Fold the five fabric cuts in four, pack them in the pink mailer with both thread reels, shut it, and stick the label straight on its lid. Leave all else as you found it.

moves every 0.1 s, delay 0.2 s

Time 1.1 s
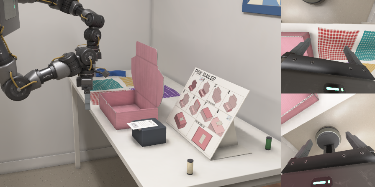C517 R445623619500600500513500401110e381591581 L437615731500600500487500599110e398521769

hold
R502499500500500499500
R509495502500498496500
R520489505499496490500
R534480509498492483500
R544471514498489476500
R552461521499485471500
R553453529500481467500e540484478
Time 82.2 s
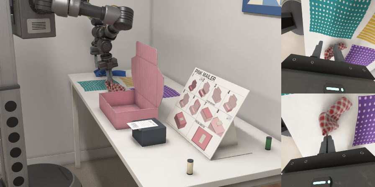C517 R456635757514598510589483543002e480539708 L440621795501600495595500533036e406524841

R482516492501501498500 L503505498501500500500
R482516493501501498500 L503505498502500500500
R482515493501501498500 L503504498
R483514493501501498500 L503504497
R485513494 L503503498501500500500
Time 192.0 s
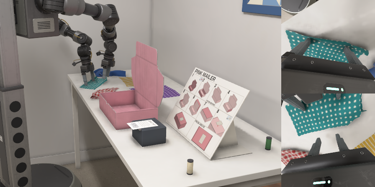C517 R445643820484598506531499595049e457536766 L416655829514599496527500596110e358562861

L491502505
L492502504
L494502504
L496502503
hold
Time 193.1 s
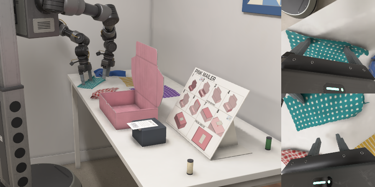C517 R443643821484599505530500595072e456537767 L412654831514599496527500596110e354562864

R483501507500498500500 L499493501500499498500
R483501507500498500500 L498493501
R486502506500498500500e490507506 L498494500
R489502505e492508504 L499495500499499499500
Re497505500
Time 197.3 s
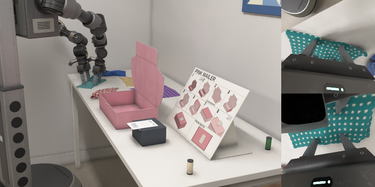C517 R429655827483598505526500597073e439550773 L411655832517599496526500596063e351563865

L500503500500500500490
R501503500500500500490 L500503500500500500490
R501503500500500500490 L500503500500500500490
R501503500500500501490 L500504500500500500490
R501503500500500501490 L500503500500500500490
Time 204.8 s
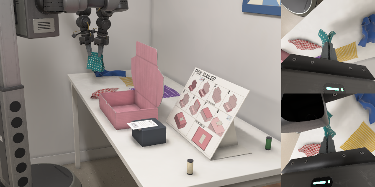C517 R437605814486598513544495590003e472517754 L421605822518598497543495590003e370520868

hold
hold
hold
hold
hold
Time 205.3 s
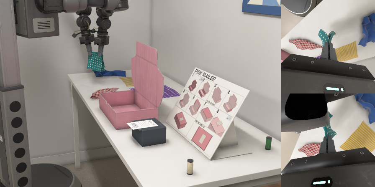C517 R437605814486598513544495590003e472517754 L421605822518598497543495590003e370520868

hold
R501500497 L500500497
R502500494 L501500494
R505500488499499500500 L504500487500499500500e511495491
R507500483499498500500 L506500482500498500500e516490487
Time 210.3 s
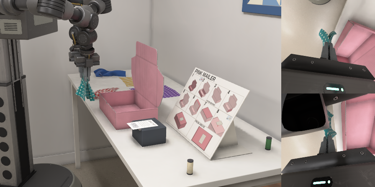C517 R435607659494599516593500537003e411514600 L428607675507598484593499538003e450519737

R501499502 B500500471
B500500480
B500500490
R501500501 L501500501 B504500497
B516500500
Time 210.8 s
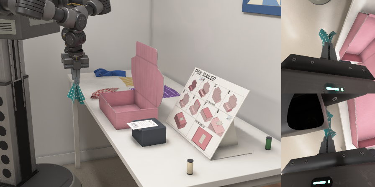C517 R427606650495599516596500528003e398514594 L422607667506598484596499528003e450519726

B531500501
B544500501
B550500500
B549500500
L499499501 B542500500
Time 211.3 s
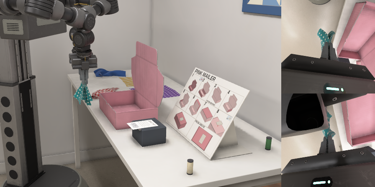C517 R444607644495599516596500528003e414514588 L439607662505598483596499528003e467519721

B528500500
hold
hold
hold
hold
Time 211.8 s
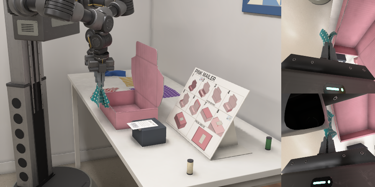C517 R456607640495599516596500528003e426514584 L451607658505599484596500528003e479519717

hold
hold
hold
hold
hold
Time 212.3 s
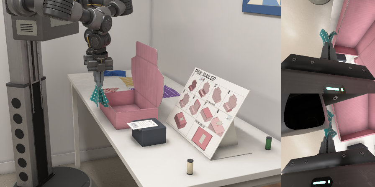C517 R456607640495599516596500528003e426514584 L451607658505598484596500528003e479519717

hold
hold
R501501499 L501501499
R500502499 L500501499
R500503499 L499503499
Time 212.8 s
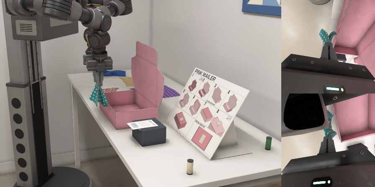C517 R456607640495599516596500528003e426514584 L451607658505598483596500528003e479519717

R500505499501499500500 L500505499
R501507498 L501507497500499500500
R502509496500499500500 L502509496
R503511495 L502510495500499501500
R503512496500499500500 L502511496500499500500
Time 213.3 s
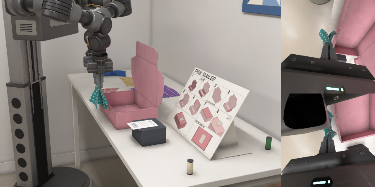C517 R456609639495598517596500529003e426516584 L451610656505599484596500529003e478521716

R503513496500499500500 L502513496500499500500
R504514495500499500500 L503515495500499500500
R505515495500499500500 L504515494500498500500
R505516495500499500500 L504515495
R505515496500499500500 L504515496
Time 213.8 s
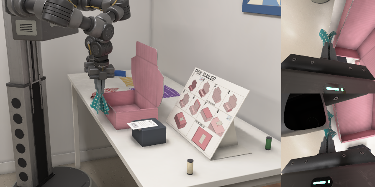C517 R458616637494598517595500531003e426521584 L452616654505599484595500531003e476526714

R505514497500499500500 L504514497499499500500
R505513500 L504513499
R506511501 L506511501
R509509503 L509510503
R512508504 L513508504
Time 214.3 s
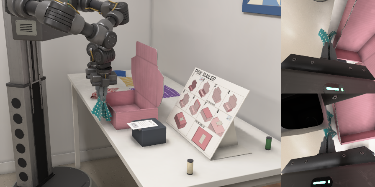C517 R461624636494598517595501532003e428525586 L455624653506598483595500533003e475531714

R516507506 L516507506
R519505507 L519506507
R520505508 L520506508e508500509
R520506507 L520506507e507499508
R518508506500500499500 L518507507
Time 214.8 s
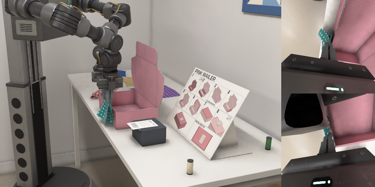C517 R468627638494598517595501532003e433528592 L463627655505598483594500533003e478532718

R516510505 L516509505
R514511505 L514511505
R514512505500500499500 L514512505501500499500
R513513505500500498500 L513513505
R513513505 L513513505500500498500
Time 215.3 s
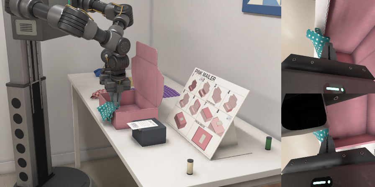C517 R477632641495598517595500533003e438531599 L472632658506599484594499533003e480534722

R513513504500500498500 L513513505500500498500
R513513505 L513513505
R513513505501500498500 L513513505501500499500
R513513505501500498500 L513513505501500498500
R514512504501501498500 L513512505
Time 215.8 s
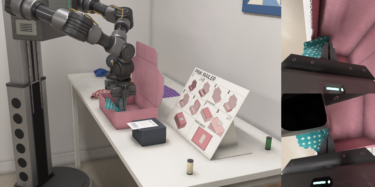C517 R483639644497598518594497533003e441536605 L477638660508599485594497533003e480538723

R513512505500501498500 L513512505500500498500e500512505
R514512505500500498500 L514512505500500498500e500513506
R515512506500500497500 L515512506501500497500
R515511505501500497500 L515511506
R513510505 L513510505501500497500
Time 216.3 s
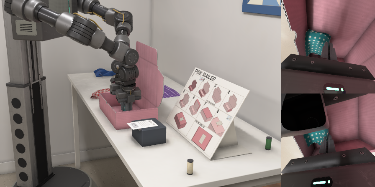C517 R491645646501598519594493533003e444541611 L485645663512598486594493533003e480544725

R513508504501500497500 L512508504
R512507504 L511507504501500497500
R511506504500501497500 L511506504e498508502
R510505504 L509505503501501498500e498509503
R509504503501500498500 L509504504501500498500
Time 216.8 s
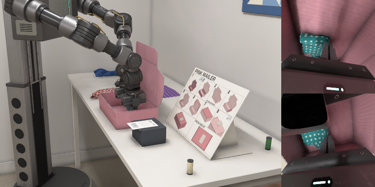C517 R496649648504598520594490532003e446545618 L490649665515598487594490533003e478547725

R507503502501500498500 L508503503500500498500
R506502502 L506503502500500498500
R504502502 L504503501
R503502501500500499500 L502502501
R502501501 L502501501
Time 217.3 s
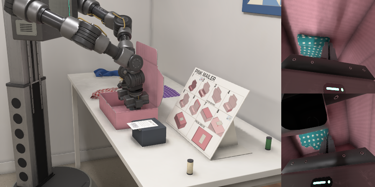C517 R500651649507598521594487532003e447547621 L494651666518598488594487532003e478549726

R501500500
hold
hold
R500500500500500500519 L500500500500500500519
hold
hold
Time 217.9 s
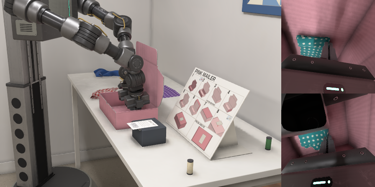C517 R501651649507598521594486532005e447547621 L495651666518598488594487533003e478549726

hold
hold
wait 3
L500500501501500499500
R501500501501500499500 L501500501
R503500501502500497500 L503500501501500497500
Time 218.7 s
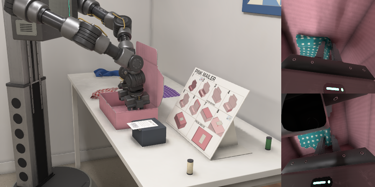C517 R501651650507598521594486532022e447547621 L495651666518598488594486532022e478549726

R505499502502500496500 L505499502501500496500
R507499503502500494500 L506499503502500494500
R508499504502500493500 L508499504502500493500
R507499503502500493500 L507499504502500493500
R506498502502500494500 L505499504502500494500e498504501
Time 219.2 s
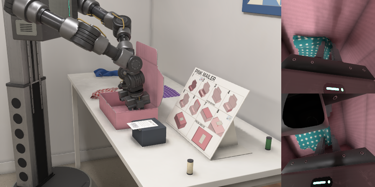C517 R503651651515596524592478532022e445548618 L497651668526596491592478532022e477549725

R503494501 L502494502e501502502
R500487499501500498500e499488489 L500487502501500498500
R498480497e500483486 L498479501
R497475497 L495475501
R495475496 L493476500
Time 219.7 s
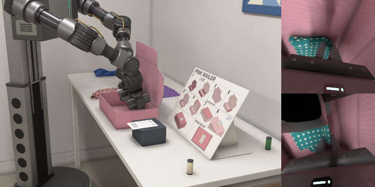C517 R505647651520595526591472531022e443544612 L498647669532595493591472531022e479547726

R494477496 L493478500500500501500
R493481496500500501500 L492481500
R492483497499500502500 L491483501500500502500
R490483497499500502500 L488483500500500502500
R487483497499500502500 L487483500500500502500e504487500
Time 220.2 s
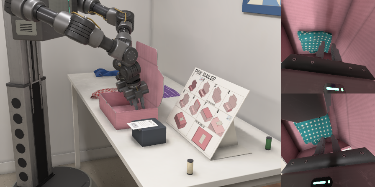C517 R502636649520595525591473531022e441537605 L495636669531595492591473531022e482541727

R486483496498500503500 L484483500500500503500e503484497
R484484496498500503500 L483484501500500504500
R483485497498500503500 L481485500500500504500
R481487497498500504500 L481487501500499504500
R482487497498500504500 L480488501500499505500
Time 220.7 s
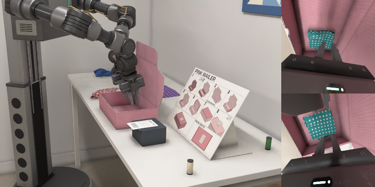C517 R495628647516596523592477532022e439531600 L488628669526596492592477531022e484535727

R483489497498500504500 L481489500500500505500e501493499
R485492497498500504500 L484492500500500504500e501492499
R487494498498500503500 L487494500500500503500e500493498
R491495498499500502500 L490496500500500502500
R493497500 L493497500
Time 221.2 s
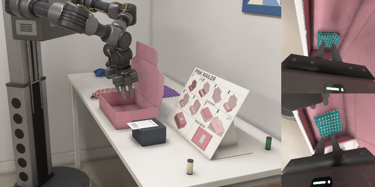C517 R487623645510598519593484532022e438526597 L479623669520598492593484532022e485532727

R496499500499500501500 L496499500500500501500
L498499500
hold
hold
hold
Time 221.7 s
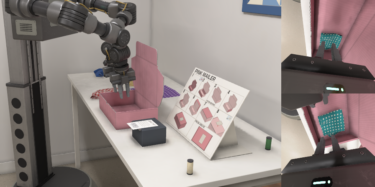C517 R484622645509598518594486532022e438525597 L476622669518598492594486532022e484531726

R495499500500503500509 L497499503500502501509
R489498500499506501500 L493498507500506502500
R479496500498511502500 L488497513500511503500e508490509
R472495501497516503500 L484496518501515504500e510484511
R466495501497519504500 L482495520502518504500e509486511
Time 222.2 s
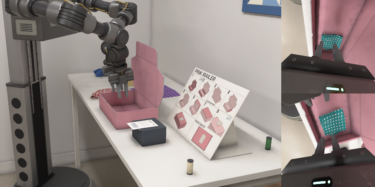C517 R479621645509598515597488522031e436525595 L473621672514599490597488522031e486530729

R464495501497519504500 L482494520502519504500e509490513
R463495502497519504500 L484495519503519504500
R464495503498518505500e496497495 L486496518503517505500
R471496503498514504500e499496498 L489496513502514504500
R481497502499509503500 L493497509502510502500
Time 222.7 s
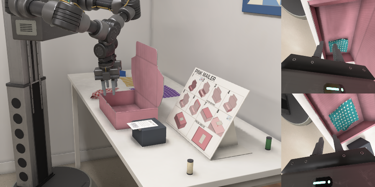C517 R461618646506599508599495490031e433525591 L465618682504600491599495491031e490525734

R490499501499505502500 L496498505501505501500
hold
hold
hold
B496500500
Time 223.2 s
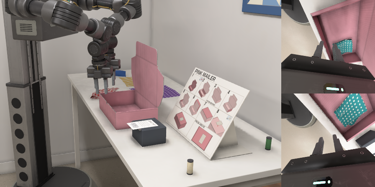C517 R458618646504600506599497484031e433524591 L463618684502600492599497484031e491524736

L500500500 B484500500
B468500500
B456500500
B451500500
B451500500
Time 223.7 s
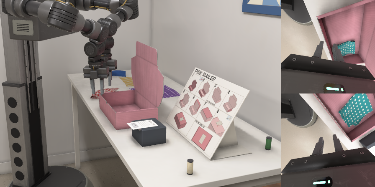C517 R447618650504600507599498484031e421524595 L453618687501600493599497485031e480524740

B459500500
B472500500
R505503498
B498500506
B501500516
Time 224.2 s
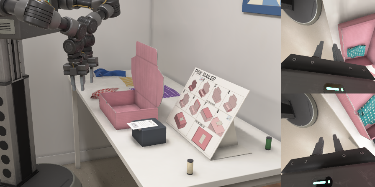C517 R428617657505600506599496484031e404524601 L434617694503600492599496485031e463524746

B500500529
R499498503 L498499503 B500500539
L499499503 B500500548
B500500557
B500500563
